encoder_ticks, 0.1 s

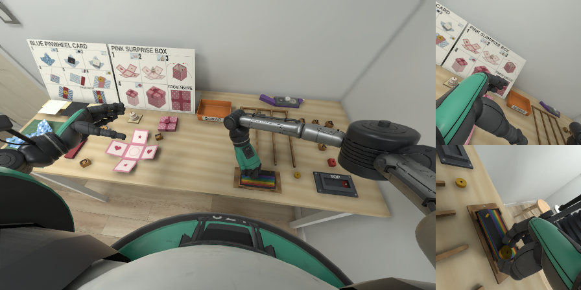R joints 64 15 -97 74 84 -104 -153, 355 -81 48, 0 0 -100, -80 -59 0, 30, tips 15 24 124, 24 69 125, 6 69 125, -10 40 66, -21 39 59. L joints -32 14 43 130 91 -57 21, 349 321 285, 43 -84 -34, -90 -44 -4, 96, tips 15 12 123, 21 -106 124, 4 -106 125, -13 -107 122, -28 -104 102. Torso joints 373. Base. Camera 80 9 618, 55 7 -84, 12 -99 0
2780,2222,948,2892,3007,867,309,30,15,24,124,24,69,125,6,69,125,-10,40,66,-21,39,59,1685,2202,2536,3529,3080,1404,2282,96,15,12,123,21,-106,124,4,-106,125,-13,-107,122,-28,-104,102,373,0,0,2048

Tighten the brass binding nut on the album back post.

2780,2221,948,2892,3007,867,312,29,15,24,124,24,68,125,6,67,125,-10,40,66,-21,39,60,1685,2202,2537,3530,3080,1403,2282,96,15,12,123,21,-106,124,4,-106,125,-13,-107,122,-28,-104,102,373,0,0,2048
